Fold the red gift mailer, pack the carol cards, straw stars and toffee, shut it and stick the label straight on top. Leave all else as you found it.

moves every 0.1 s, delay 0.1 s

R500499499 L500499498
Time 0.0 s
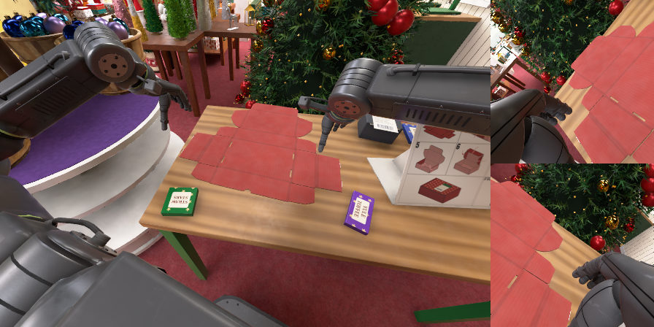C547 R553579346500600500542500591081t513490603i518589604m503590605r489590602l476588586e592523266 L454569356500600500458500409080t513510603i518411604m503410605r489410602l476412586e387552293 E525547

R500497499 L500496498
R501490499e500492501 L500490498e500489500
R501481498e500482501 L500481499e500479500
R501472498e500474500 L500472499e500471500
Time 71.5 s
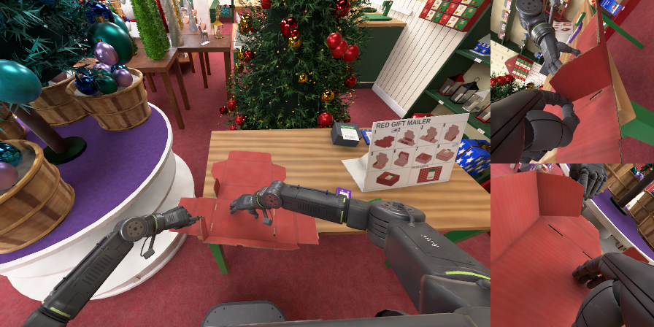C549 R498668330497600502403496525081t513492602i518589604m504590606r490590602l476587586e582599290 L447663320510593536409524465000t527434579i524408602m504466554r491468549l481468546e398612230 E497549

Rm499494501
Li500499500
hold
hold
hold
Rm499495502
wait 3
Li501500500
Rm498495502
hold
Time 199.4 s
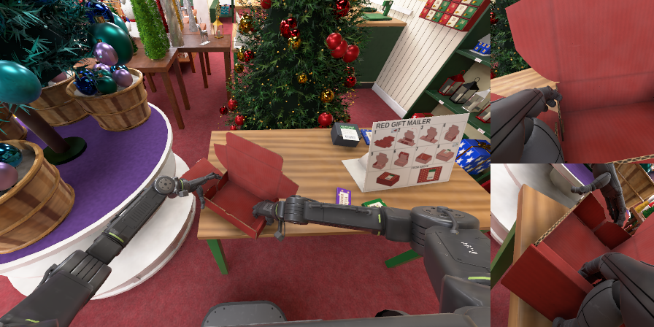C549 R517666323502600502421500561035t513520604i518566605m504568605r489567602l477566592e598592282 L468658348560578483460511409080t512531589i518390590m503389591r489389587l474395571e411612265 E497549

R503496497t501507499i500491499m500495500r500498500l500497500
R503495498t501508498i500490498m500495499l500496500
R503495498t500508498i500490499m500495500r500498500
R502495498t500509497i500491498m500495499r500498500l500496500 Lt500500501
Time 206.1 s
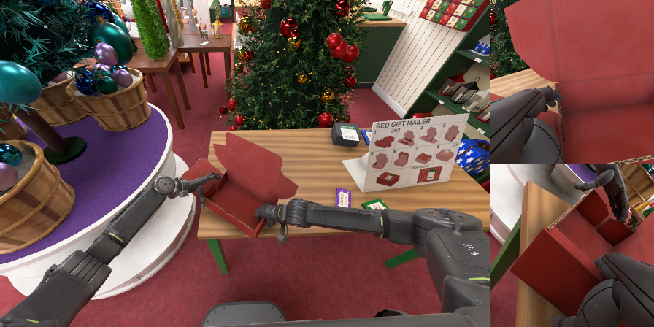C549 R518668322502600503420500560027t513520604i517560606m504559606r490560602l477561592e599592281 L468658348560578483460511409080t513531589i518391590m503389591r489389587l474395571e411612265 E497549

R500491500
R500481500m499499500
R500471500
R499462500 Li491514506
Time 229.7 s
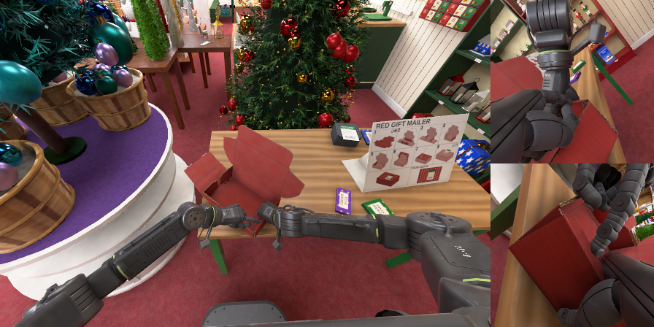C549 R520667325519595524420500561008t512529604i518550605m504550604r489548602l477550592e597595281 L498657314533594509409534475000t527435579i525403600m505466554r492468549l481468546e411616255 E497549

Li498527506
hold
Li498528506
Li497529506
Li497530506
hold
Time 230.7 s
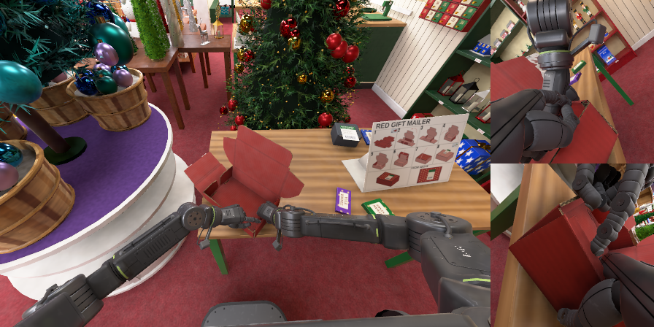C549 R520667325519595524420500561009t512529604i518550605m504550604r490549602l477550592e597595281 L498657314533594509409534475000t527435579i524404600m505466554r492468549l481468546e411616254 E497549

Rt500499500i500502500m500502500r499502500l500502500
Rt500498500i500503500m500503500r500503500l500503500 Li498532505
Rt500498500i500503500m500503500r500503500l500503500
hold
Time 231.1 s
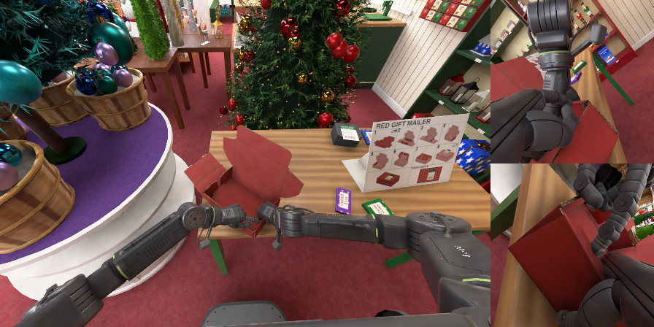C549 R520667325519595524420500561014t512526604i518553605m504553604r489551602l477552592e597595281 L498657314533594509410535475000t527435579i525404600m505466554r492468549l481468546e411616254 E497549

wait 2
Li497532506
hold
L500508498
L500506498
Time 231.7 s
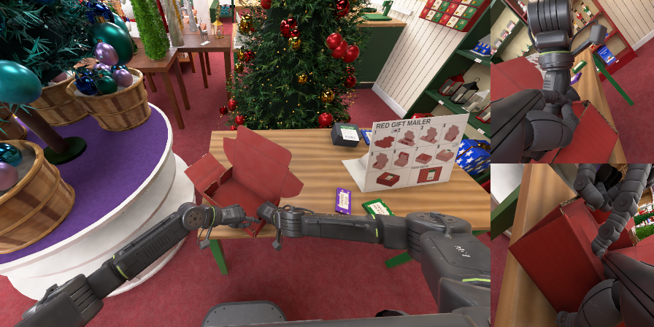C549 R520667325519595524420500561016t512525604i518555605m504554604r489552602l477553592e597596281 L498657314533594509410535475000t527435579i525404600m505466554r492468549l481468546e411616254 E497549

L501503499i498533505
L500502499
Ri500499500 L500501498i498531504
Rr500500499 L499501498
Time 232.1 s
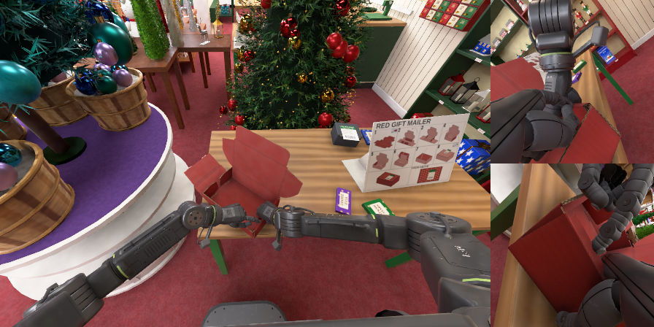C549 R520667325519595524420500561016t512525604i518555605m504554604r489553602l477553592e597595280 L498655314532594508409533475000t527435579i524409602m505466554r492468549l481468546e411616255 E497549

L499501498
L499501498
L499502499i498522501
Li498520501
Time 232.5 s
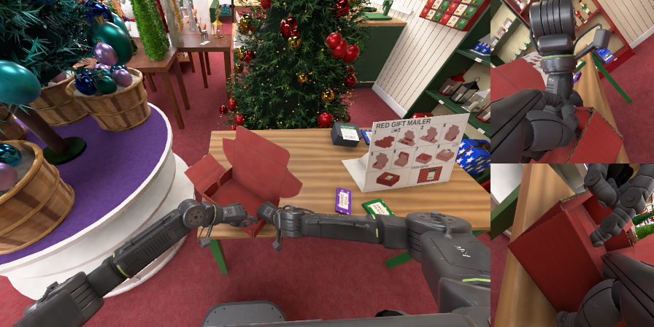C549 R520667325519595524420500561016t512525604i518555605m504554604r489553601l477553592e597595280 L498654314531595508409532475000t527435579i524416604m505466554r492468549l481468546e411616255 E497549

L498503499
Li498517501
Ri500498499 Li498516501
Li498514501
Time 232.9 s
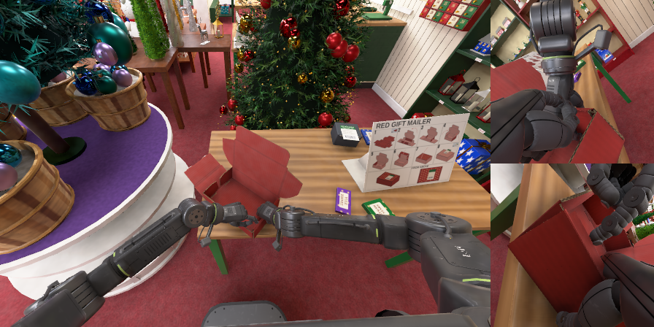C549 R520667325519595524420500561016t512525604i518554604m504554604r489553601l477553592e597595280 L498653314530595508408531475000t527435579i524417604m505466554r492468549l481468546e411616255 E497549

Li498513501
Li498512501
Li498511501
Li498510501
L499502499i498509501
L499501499i498510502
L499500499i498508502
L499499499
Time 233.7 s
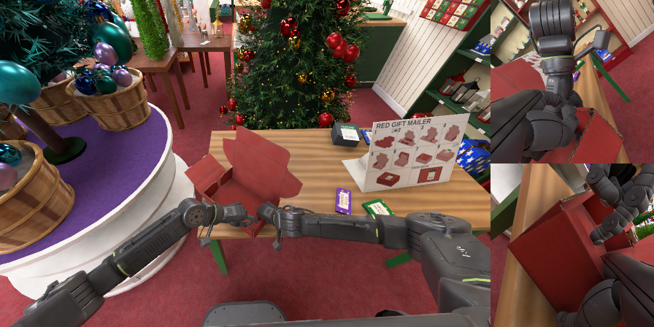C549 R520667325519595524420500561016t512525604i518554604m504554604r489553601l477553592e597595280 L498653314529595508408530475000t527435579i523417605m505466554r492468549l481468546e411616255 E497549

Ri500498500 L499498499i499505501
Li501493499
L500497499i502487497
Ri500499500 L500497499i502488497
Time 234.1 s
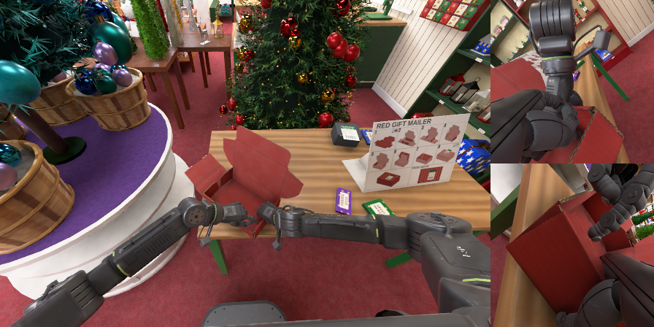C549 R520667325519595524420500561017t512525604i518554605m504554604r489553601l477553592e597595280 L498653314529595508408530475000t527435579i523417605m505466554r492468549l481468546e411615255 E497549

Rt501500499 L500496499
Li500497499
Li500499499
L500499499
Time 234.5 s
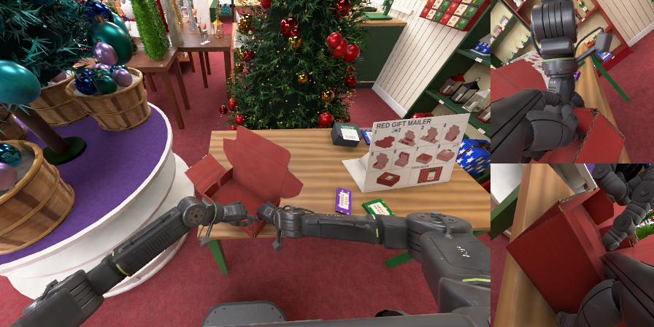C549 R520667325519595524420500561017t512524603i518554605m504554604r489553601l477553592e597595280 L498652314528596508408529475000t527435579i524408602m505466554r492468549l481468546e410615255 E497549

Rt500501500
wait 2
Ri499499500 L500502497
L500504495
L500506495
L500507497
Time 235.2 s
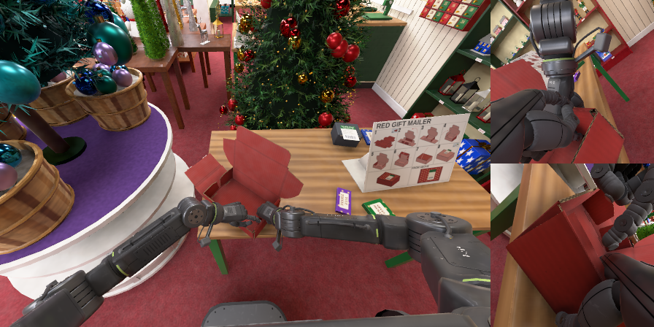C549 R520667325519595524420500561017t512525604i517554605m504554604r489553601l477553592e597595280 L498653313528596508408530475000t527435579i524408602m505466554r492468549l481468546e410615255 E497549

L500507498
Rt499501500i501499499 L500506499
Rt499501501 L500505499
L500504499
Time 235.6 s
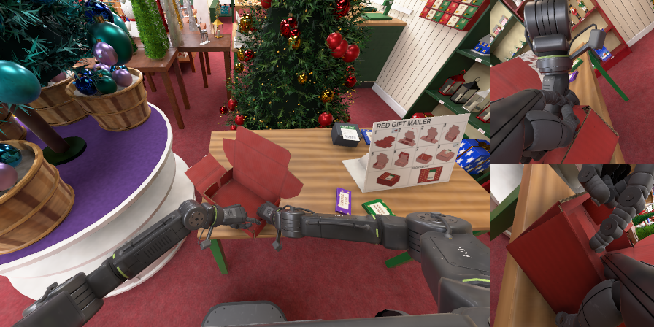C549 R520667325519595524420500561017t512525604i518554605m504554604r489553601l477553592e597595280 L498655313529595508408530475000t527435579i524406601m505466554r492468549l481468546e411616254 E497549

hold
Ri500498500 L500503499
hold
Rt500501499 Li499504502
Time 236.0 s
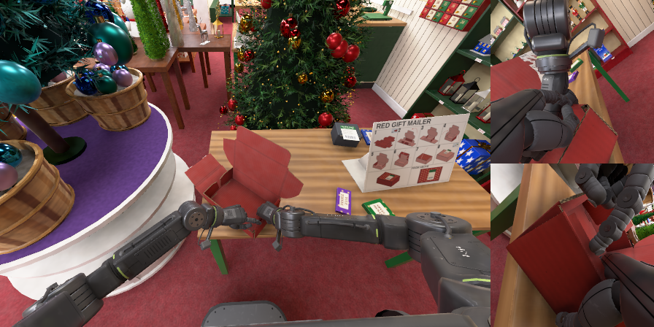C549 R520667325519595524420500561017t512525605i518555605m504554604r489553601l477553592e597595280 L498655313529595508408530475000t527435579i525405600m505466554r492468549l481468546e411616254 E497549

hold
Rt501501500i499501500m500500501r501499501l500497500 Li499505502
Rt501500500m500497501r501497501l500495500 Li499506503
Ri500502500r500496501l500495500 Li499507503
Rm500498500r500499500l500495500 Li499508503
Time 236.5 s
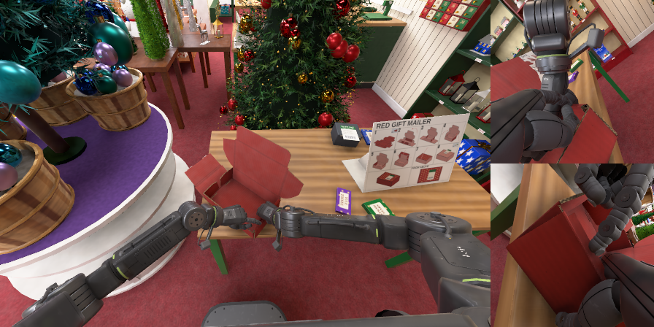C549 R520667325519595524420500561017t512524604i517555605m504553605r490551602l477550592e597595280 L498655313530595508408531475000t527435579i525404601m505466554r492468549l481468546e411616254 E497549

Rt501507499i500498500r500498499l500503500 Li499507503
Rt502514496i500494499m500499499 L500503500i499508503
Rt502518494i499492498m500497498r500497499
Li499509503
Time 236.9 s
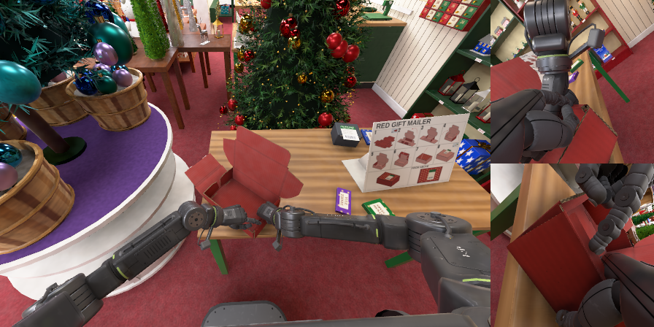C549 R520668325519595524420500561008t513530603i518551604m504551604r489550602l477552592e597595280 L498655313530595508408531475000t527435579i524406601m505466554r492468549l481468546e410616254 E497549

Ri500494498m500497499r501496499l500499500 Li499508503
Rr501495498
Rt501511496m500497499 L500503499i499508503
Rt501512496l500499500 L500504499
Rr500497499 Li499509503
hold
R500499499m500497499l500499500
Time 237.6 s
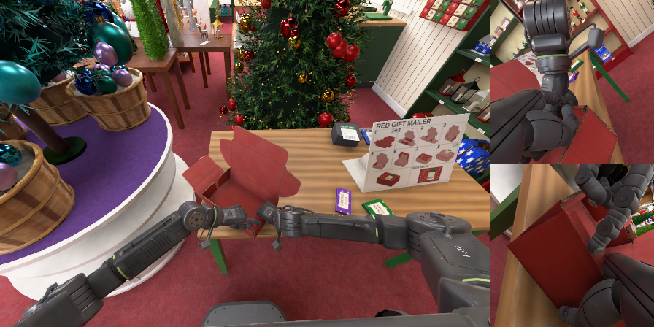C549 R520668325519595524420501561005t512532603i518549604m504550604r489549602l477550592e597595280 L498656313530595508408531475000t527435579i524406601m505466554r492468549l481468546e411616254 E497549

Rt501513495r500496499
Li499509502
Rl500499500
Rr501495498 Li499510503
Ri500495499 Li499510503
hold
Rm500496499l501499500 L499500499
L498496499i499511503
L497494500
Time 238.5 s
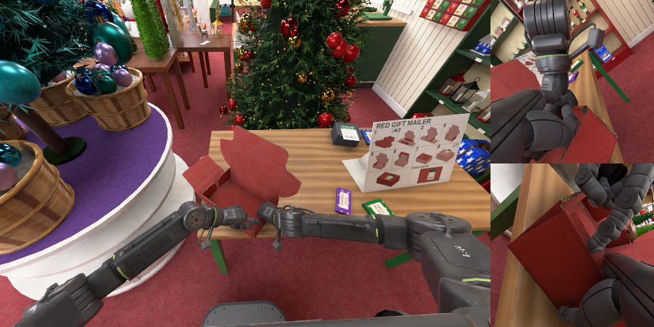C549 R520667325519595524420501560005t513531603i518549604m504549604r490549602l477549592e597595280 L498655312530595508408531475000t527435579i524408601m505466554r492468549l481468546e410616254 E497549

Rt501514495l500499500 L497493500i499511503
Rr500496499 L497496501i499509503
Rr500497499l500499500 L497500501
L498503500
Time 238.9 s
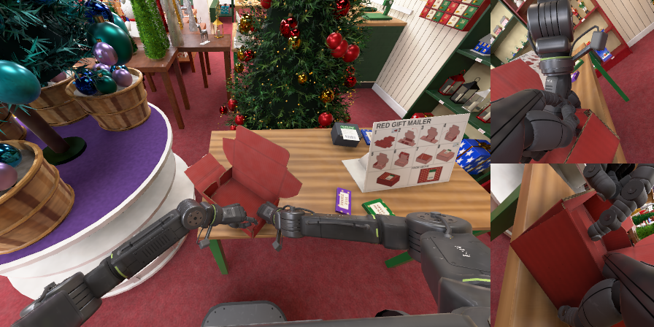C549 R520667325519595524420501561005t513531603i518549604m504549604r489548602l477548592e597595280 L497654313529595508408530475000t527435579i524416604m505466554r492468549l481468546e410615255 E497549

Rr501496498 L499506499i499503501
Ri499495498m500496498 L500508499i499502501
L500510499i499501501
Rr500497499 L501511500i499501500
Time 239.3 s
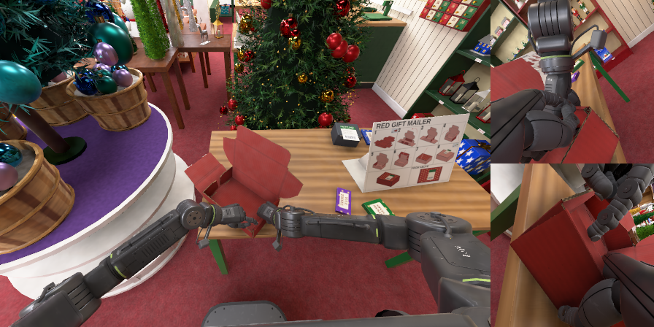C549 R521668325519595524420501561005t513531604i517549604m503549604r490548602l477548592e597595281 L497655313530595508408531476000t527435579i525412604m505466554r492468549l481468546e410615255 E497549

L501512500i498502500
L502512500i497501500
L501512500
L501511500
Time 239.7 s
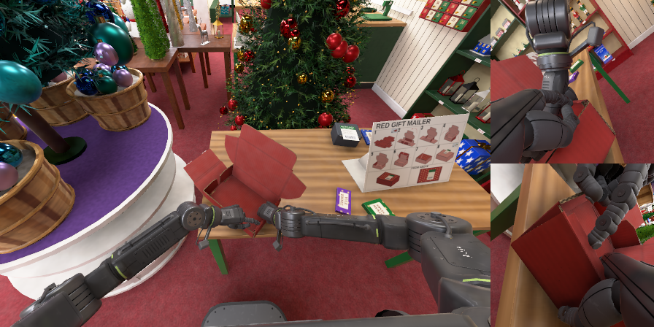C549 R520668325519595524420500561005t513531604i517549604m503548604r490547602l477548592e597595281 L497657313531595508408532476000t527435579i525402599m505466554r492468549l481468546e410616254 E497549

Li497507503
L501508500
Ri500495499 Lt501501501i497510504
Li497511505
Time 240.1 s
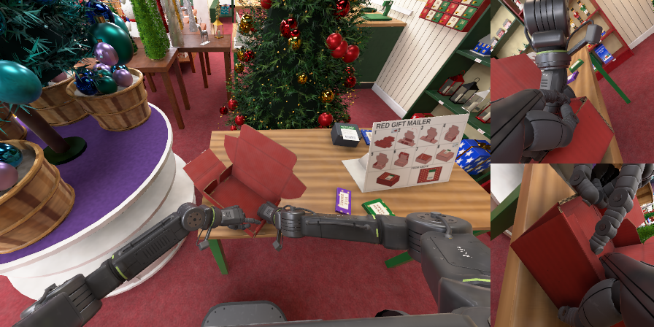C549 R521668325519595524420500561005t512531604i517549604m503548604r490547602l477548592e597595281 L497657313532595508409533476000t527434578i525400598m505466554r492468549l481468546e410616254 E497549

L501507500i497513505
Lt500501502i497514506m499500500
Li497515506
Lt500501502i498516506
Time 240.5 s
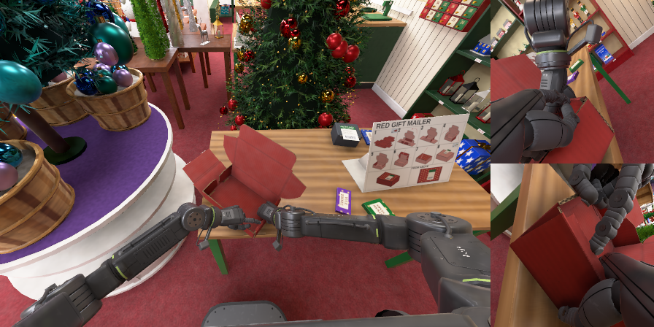C549 R521667325519595524420500561005t512531604i517549604m503548604r490548602l477548592e597595281 L497657313532594508409533476000t528434578i524400598m504466554r492468549l481468546e410616254 E497549

L501506500i498517506
L500501500i498518507
L500496500i498519507
Ri500494498m500495498l500499500 L499491498500497504500t499501501i498520507
